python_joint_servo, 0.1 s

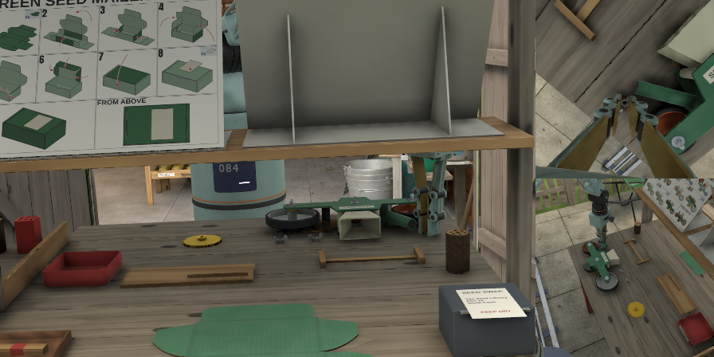R joints -37 53 101 0 26 -89, 666 474 876, 0 0 -100, -82 -58 0, 15. Torso joints 231. Camera 2398 171 1363, -98 -3 -21, -2 100 -5
arm.servo_j([-0.640, 0.922, 1.763, 0.008, 0.456, -1.553])
arm.gripper.move(0.015)
torso.move(0.231)

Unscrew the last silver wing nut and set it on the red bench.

arm.servo_j([-0.640, 0.923, 1.762, 0.008, 0.455, -1.553])
arm.gripper.move(0.032)
